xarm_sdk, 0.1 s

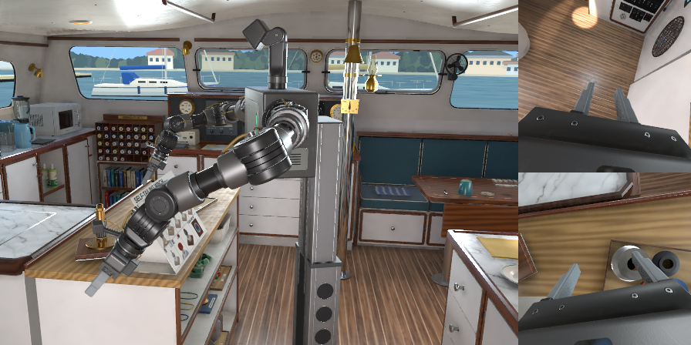R 521 -566 182, 48 -7 -87, -17 -99 -1, 94. L 592 499 192, 63 -11 -77, -17 -99 0, 37. Camera 404 1560 707, -18 -96 -23, -98 18 1
right.set_servo_cartesian([521.0, -566.4, 181.7, -179.5, -29.0, -9.9])
right.set_gripper_position(726)
left.set_servo_cartesian([591.5, 498.8, 191.6, -179.9, -40.1, -9.9])
left.set_gripper_position(286)

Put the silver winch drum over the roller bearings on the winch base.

right.set_servo_cartesian([501.6, -614.2, 174.6, -179.8, -28.6, -18.3])
left.set_servo_cartesian([591.7, 498.9, 191.4, -179.9, -40.0, -9.8])
